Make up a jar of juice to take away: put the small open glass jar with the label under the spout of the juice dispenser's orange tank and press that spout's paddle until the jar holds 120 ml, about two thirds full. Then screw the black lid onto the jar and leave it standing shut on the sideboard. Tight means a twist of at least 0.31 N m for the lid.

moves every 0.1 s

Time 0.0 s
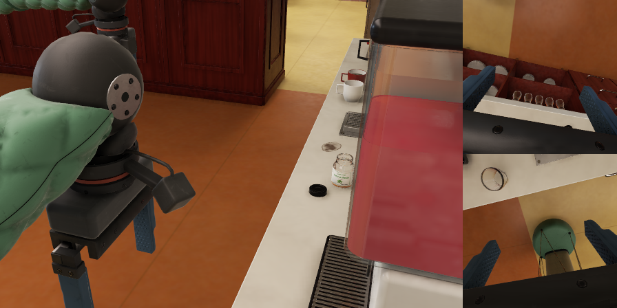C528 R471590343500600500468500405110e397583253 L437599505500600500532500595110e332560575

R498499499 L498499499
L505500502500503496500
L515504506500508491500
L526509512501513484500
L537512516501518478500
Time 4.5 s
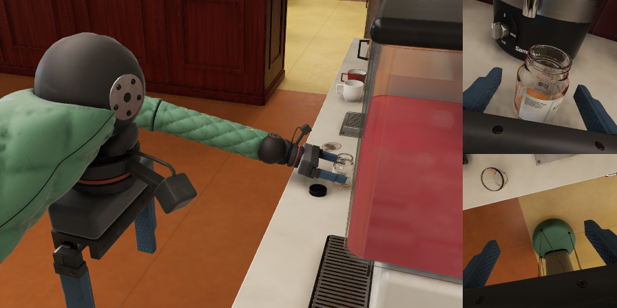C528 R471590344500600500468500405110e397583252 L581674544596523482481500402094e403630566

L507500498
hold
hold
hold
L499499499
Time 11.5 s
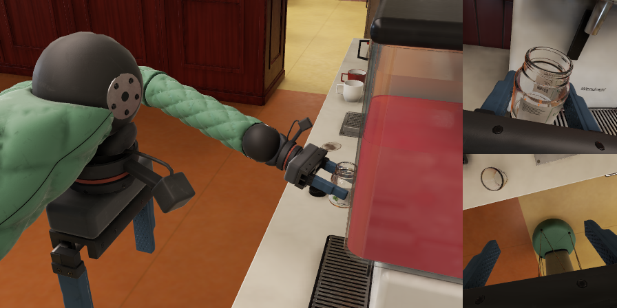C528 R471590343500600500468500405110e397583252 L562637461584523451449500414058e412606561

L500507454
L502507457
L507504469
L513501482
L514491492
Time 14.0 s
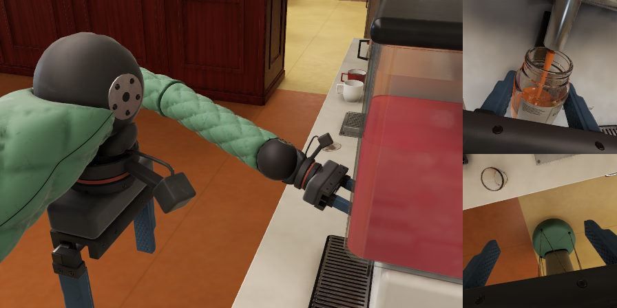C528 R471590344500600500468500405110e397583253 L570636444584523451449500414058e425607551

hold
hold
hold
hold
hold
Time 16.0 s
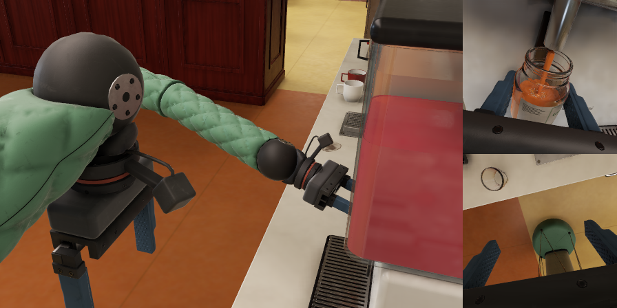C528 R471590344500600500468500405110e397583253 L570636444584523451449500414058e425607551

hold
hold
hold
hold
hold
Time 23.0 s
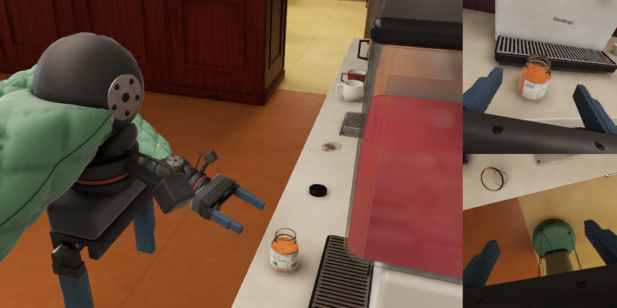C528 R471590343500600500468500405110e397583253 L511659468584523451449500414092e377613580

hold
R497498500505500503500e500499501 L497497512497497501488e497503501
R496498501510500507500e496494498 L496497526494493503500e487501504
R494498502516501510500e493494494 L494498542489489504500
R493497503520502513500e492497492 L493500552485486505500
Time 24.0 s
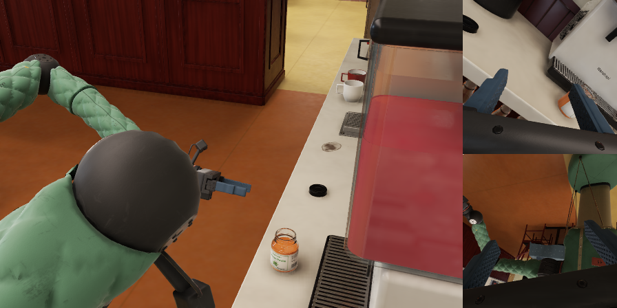C528 R467590350468577556451537421110e392590245 L510662502597511480487452413080e359615584

R495503518522509514500e505542496 L504501517481482499500
R495504523521510513500e505547498 L506496517483480501500
R496508528521511512500 L507492519484480504500
R498511533521512512500 L508488521482482505500
R500513538521514511500 L510485523480484504500
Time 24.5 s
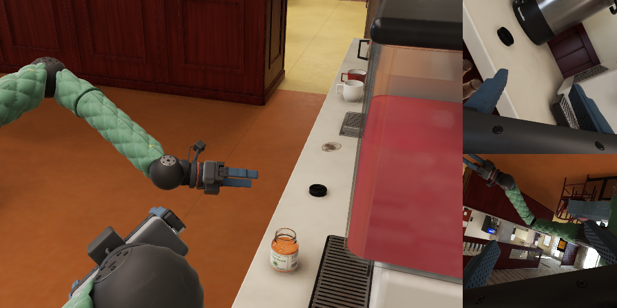C528 R467595365469542585428548450110e392613242 L514660513598515509517426434080e364617583

R501517543520515510500 L511486524481484505500
R503519547520515510500e503549508 L512487523482483507500
R505521550519516509500e505548513 L513490521483482509500
R507524554519517508500e507553519 L513492520483482510500
R510525555519517508500e510554526 L513495517484482510500
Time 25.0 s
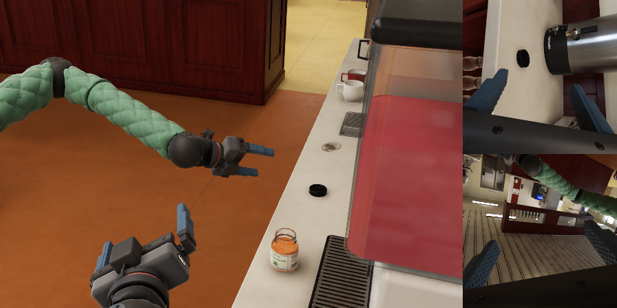C528 R470607391493505600411545491110e393638245 L522655525588536531545415472080e371616581

R513525555519517509500e511554532 L513496514484482509500
R517525553517518512500 L513498513484481509500
R521525549514518514500 L513499512483481509500
R524523543511517515500 L514500509483481508500
R528524538508517517500 L514501508484481508500
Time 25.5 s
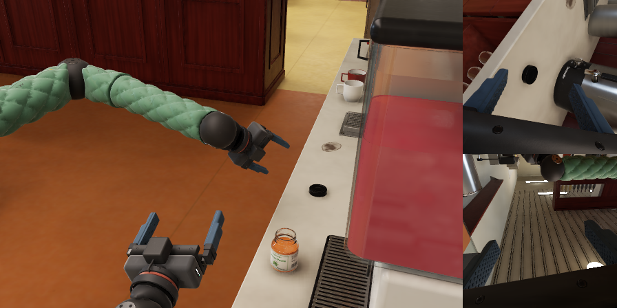C528 R483621417527481595406518530110e399659261 L530656532566561543560422517080e385615576

R530524531504517519500 L513502506484482507500
R530525527500517519500 L513503505484482507500
R529528527496518518500e532434522 L514503503484481507500
R529532527493519517500 L514505502484481506500
R527537529489520514500 L515506502484481506500
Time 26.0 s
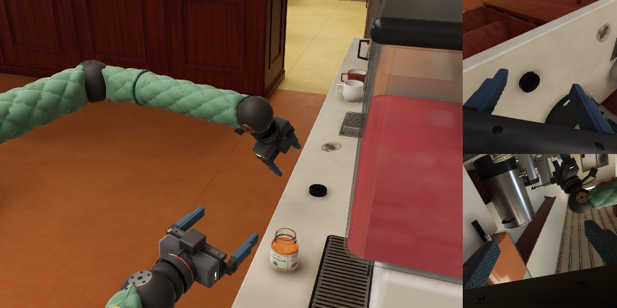C528 R500637433560499580420490559110e413634272 L538660534542581540556442560080e400614569

R526539530486521512500 L515505501484481506500
R523541530485521508500e520452539 L515505500484481506500e533497479
R519538528485520505500e524457571 L515506499484480506500e532497477
R513532523488517503500e519460567 L516505497485480505500
R508517515492511501500e512478550 L515506498486480505500
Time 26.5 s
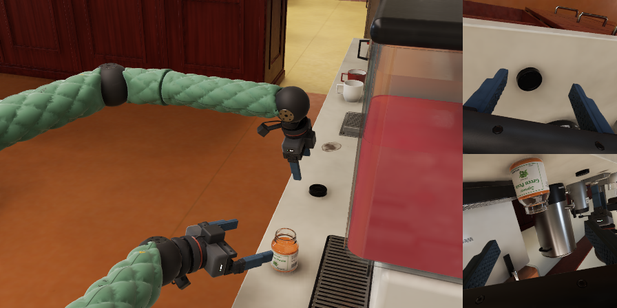C528 R511658447581522554445498584110e426606301 L548665534519595525533470590080e414613560

R503508507495506501500e506495527 L515506497485479506500
Re503499514 L516505496485479506500
R498499499 L515506496487480505500
L515506497488480505500
L511504498491485504500
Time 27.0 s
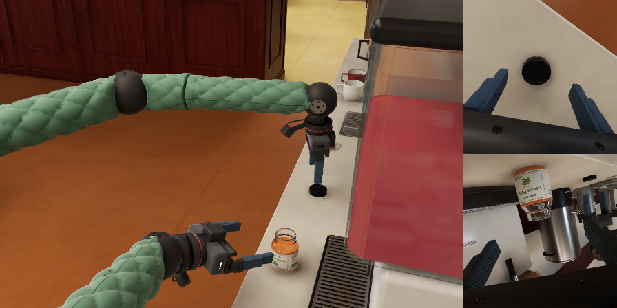C528 R512659448583524551448500585110e427604306 L557669533503600504497496600080e427614549

R499498501 L507502499493490502500
L503499499
L499497500499498500500
L498497498
R498498499
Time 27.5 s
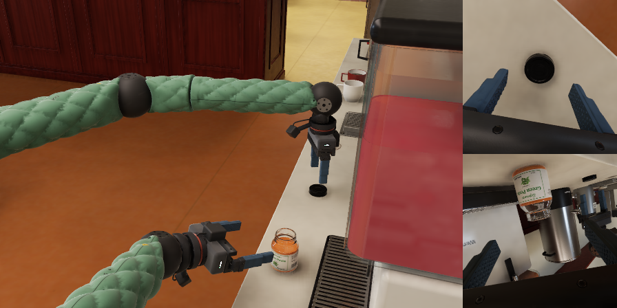C528 R512659448583524550448500585110e427604307 L558670533501600499490501600080e430615546

hold
hold
R498498500
R498497500 L498498501
hold
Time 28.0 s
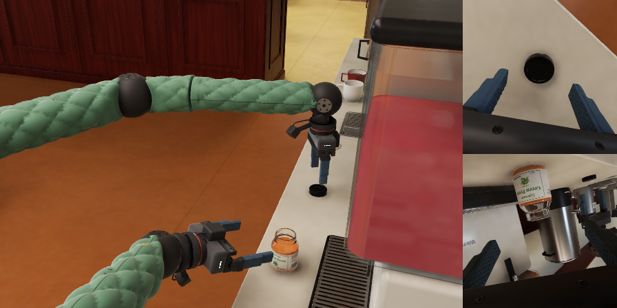C528 R512659448583524550448500585110e427603307 L558670533501600500490501600080e430615546

hold
hold
R503505501500500500484 L499506499500500500492
R509512505 L500515499
R516520509 L501521499
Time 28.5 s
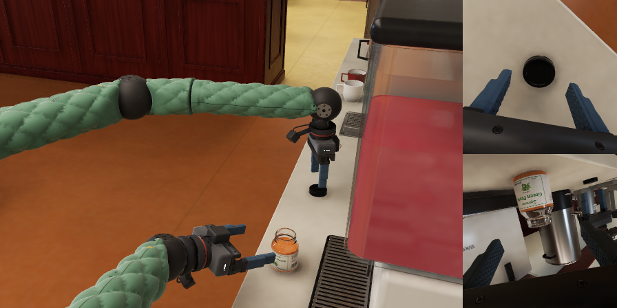C528 R515662450583524551448500585094e427606309 L559675533501600499490501600072e430617546

R521524512 L501522499e512509487
R522522513 L500520498e513508487
R521515512 L499514498
R519509512 L498506499
R519506512 L498499499
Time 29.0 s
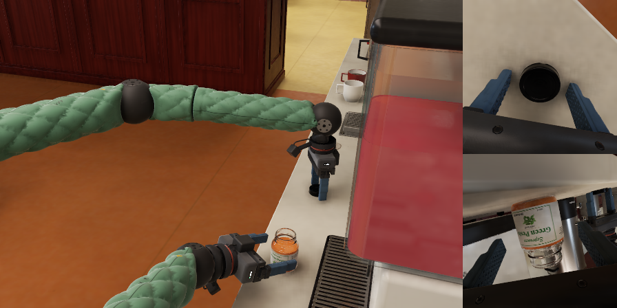C528 R527673457583525551448500585094e430616319 L559684533501600499490501600072e431619545

R516505511
R512504507
R506501504
hold
hold
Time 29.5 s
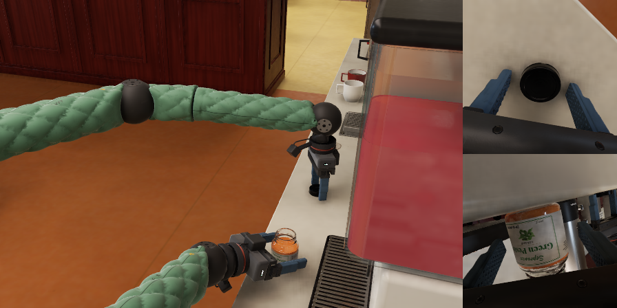C528 R532675460583525551448500585094e430619325 L560683533501600499490501600072e431619545

hold
R499498499
hold
L499498499
R499498499
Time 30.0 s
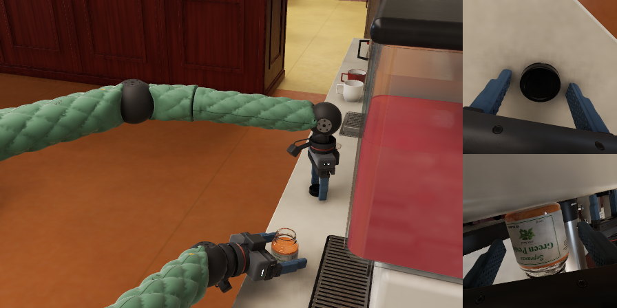C528 R532675460583525551448500585094e430619325 L560683533501600499490501600072e431619545

hold
hold
hold
R499498499500500500460 L499497499500500500460
R499498499500500500460 L499497499500500500460
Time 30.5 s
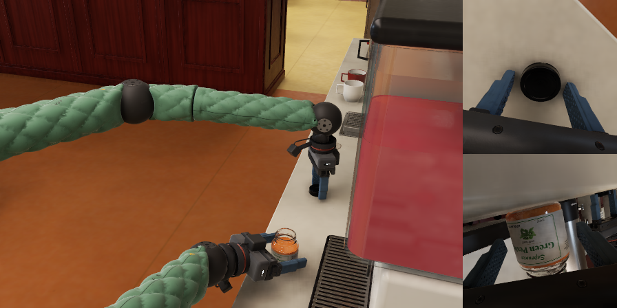C528 R532674460583525550448500585080e430619325 L560683533501600499490501600053e431619545

R498498499500500499460 L498498499500500500460
R498498499500500499460 L498498499501500500490
R499499499500500500490 L498497499501500500490
R499499499500500500490 L499498499500500499490
R498498499500500500490
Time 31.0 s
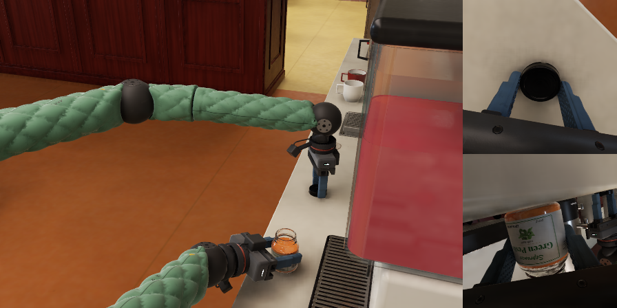C528 R532674460583524551448500585058e430619325 L560683533502600500490500600049e431619545

hold
L497493497500498500500
L496486493500494500500
L494477489500489500500
L492470483500484500500
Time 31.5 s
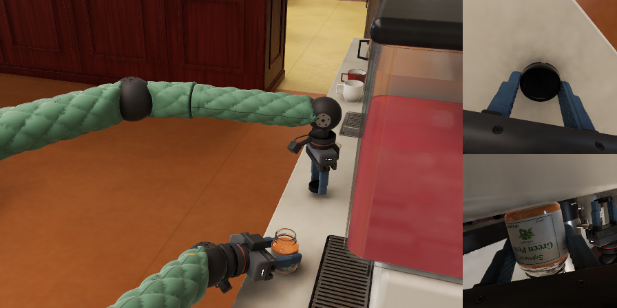C528 R532674460583524551448500585058e430619325 L558677529502600500478500598049e430618546

R499498499 L488469475499482500500
Re500506508 L484472466499481500500e503494497
L481478460500481501500e505495497
L480481455499481501500e505498495
L479482451499481501500e506499494
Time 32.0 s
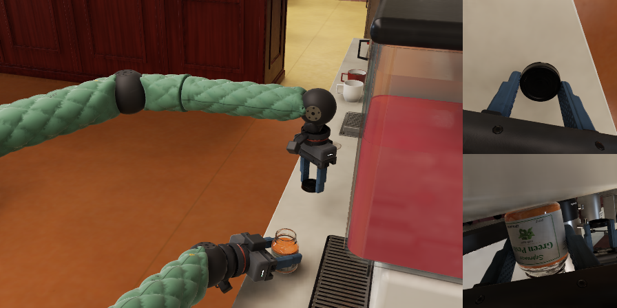C528 R532674460583524551448500585058e430619325 L550665509502600500445501584049e427614549

L479482452499481500500
L479482451499481500500
L480483453499481501500
L480484452499481501500
L479484451500481500500e513496487
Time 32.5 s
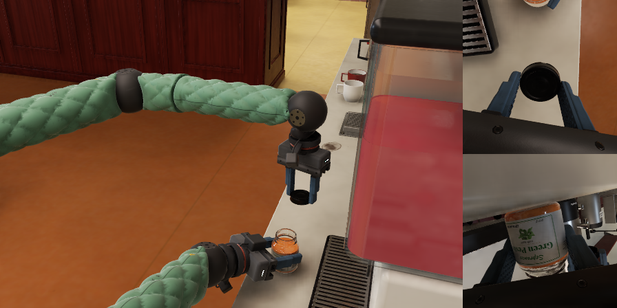C528 R532674460583524551448500585058e430619325 L539657483501600500419501559049e429613548

L481487458500481500500
L485492467499481500500
L487498473499480501500
L489500476499480500500
L490501477499481500500
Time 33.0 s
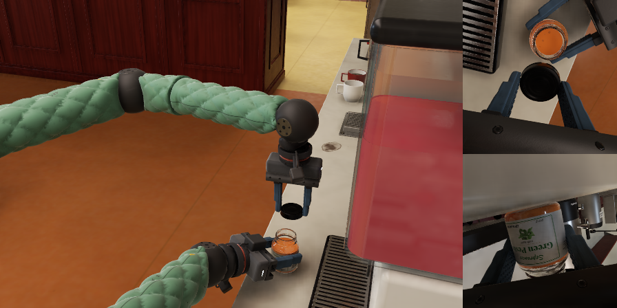C528 R532674460583524551448500585058e430619325 L532655467502600500403502526049e431612545

L491502480500481500500
L491503482500482500500e508500491
Re501505509 L492505483499484500500e508501492
L493505487499487500500
L495506491500489500500
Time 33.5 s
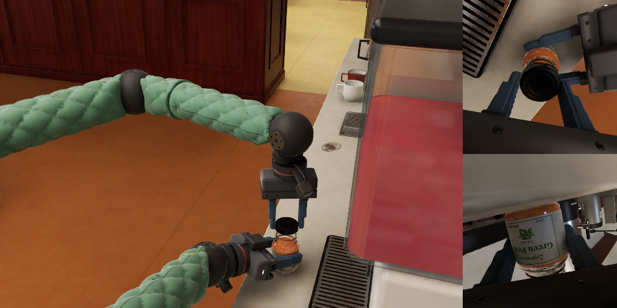C528 R532674460583524551448500585058e430619326 L529658459501600500400501496049e433612543

R498499500 L497505495500493500500
hold
hold
L498498499500500500500
hold
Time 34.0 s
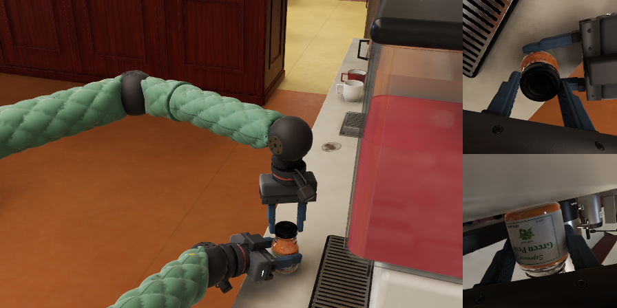C528 R532674460583524550448500585058e430619326 L528660458501600500400501492049e433612543

L499499500
L500501501
L500503501
L499504501
L498504500
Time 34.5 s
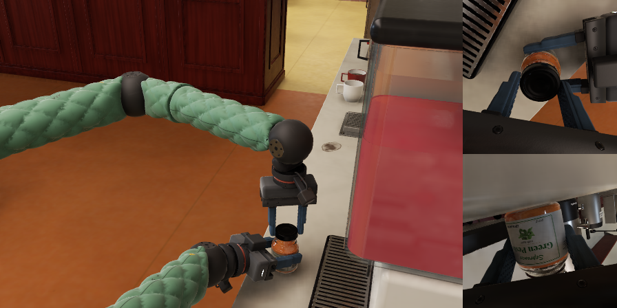C528 R532674460583524550448501585058e430619326 L529662459501600500400501492049e433613543

L498503499
L499501499
hold
hold
hold
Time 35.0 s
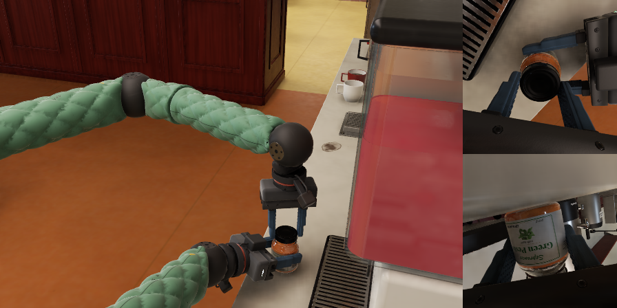C528 R532674460583524551448500585058e430619326 L529663459501600500400501492049e433614543

L499499499
L499500499500503499500
L499501499500521499500
L499501499501541499500
L500501499501549499500e506502495
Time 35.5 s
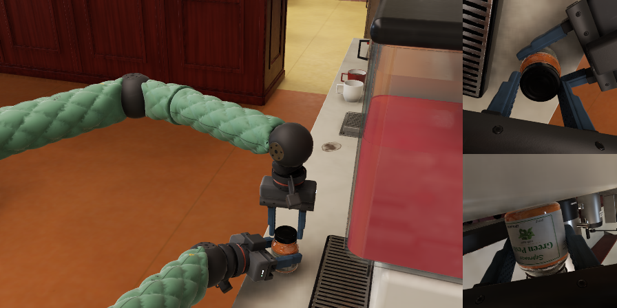C528 R532674460583524550448500585058e430619326 L529663458501600500405501531049e434614543

L500501499501551499500
L499501499501552499500
L499501499501552499500e505503496
L499501499500552499500
L499501499501551499500
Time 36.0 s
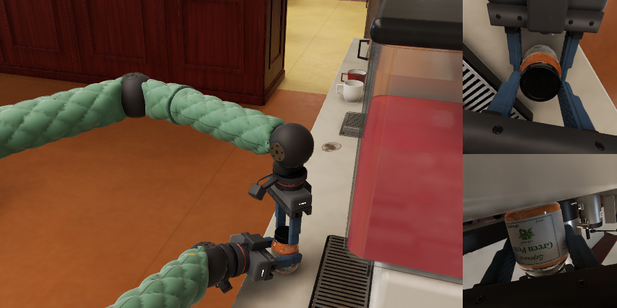C528 R532674460583524550448501585058e430619326 L529664458501600500472501596049e434614543

Re500505506 L499501499501551499500e505502495
L498501499501551500500
L498501499501552500500
L498501499501552499500e504503496
L498501499501552499500
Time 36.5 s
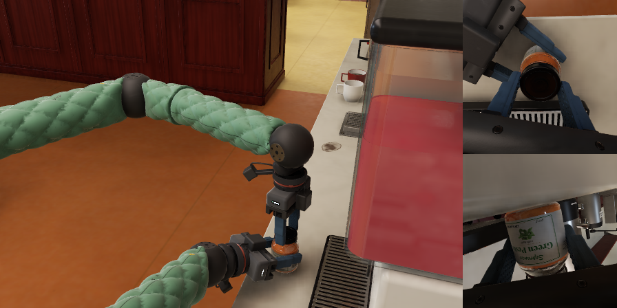C528 R532674460583524550448501585058e430619326 L529664458501600499562500578049e434614542

L498501499501551499500
Re500505506 L498501500501551499500e505502495
L498501500501551499500
L498501500501552499500
L498501500501552498500e505503496
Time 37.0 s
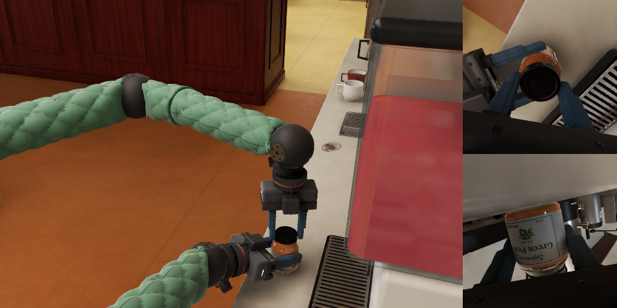C528 R532674460583524550448501585058e430619326 L529664458500600499600500494049e434614542

L498501500501551498500
L498501500501551498500e504502497
L499501500501551498500
L499501500501552498500
Re500505506 L499501501500553498500e502502497
